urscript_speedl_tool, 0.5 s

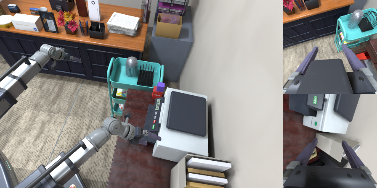R 112 806 294, 74 67 1, 67 -74 0, 80. L -381 830 844, 22 77 60, 94 0 -34, 80. Camera 1867, 6 82 57, 100 -8 0

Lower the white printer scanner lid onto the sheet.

speedl(in_tool([-0.003, -0.001, 0.000, 0.00, 0.00, 0.00]), a=5) # right
rq_move(0) # right
speedl(in_tool([0.000, 0.000, 0.000, 0.00, 0.00, 0.00]), a=5) # left
rq_move(0) # left
